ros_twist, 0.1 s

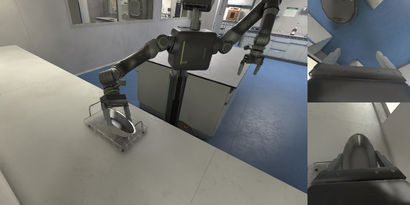R 639 -508 202, 72 24 -65, 58 -72 38, 97. L 311 319 280, 0 0 -100, 0 100 0, 110. Camera 1136 -469 639, -81 16 -56, 16 99 6

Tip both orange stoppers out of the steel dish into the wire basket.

right_twist: {linear: {x: 0.096, y: 0.132, z: -0.006}, angular: {x: 0.70, y: 0.24, z: 0.03}}
right_gripper: {position: 0.080}
left_twist: {linear: {x: 0.000, y: 0.000, z: 0.000}, angular: {x: 0.00, y: 0.00, z: 0.00}}
left_gripper: {position: 0.110}
